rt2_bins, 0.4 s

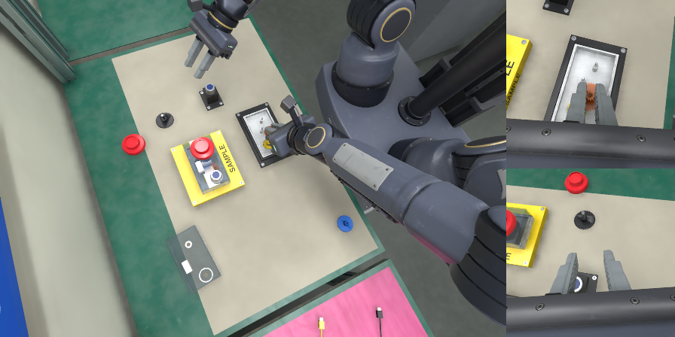R 473 -319 119, 65 16 -74, 23 -97 0, 32. L 345 -111 62, 11 -62 -77, -99 -17 0, 10. Camera 562 127 687, -19 -24 -95, -91 42 7

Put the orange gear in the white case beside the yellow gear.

0 128 128 128 128 128 128 181 128 128 121 128 126 128 255
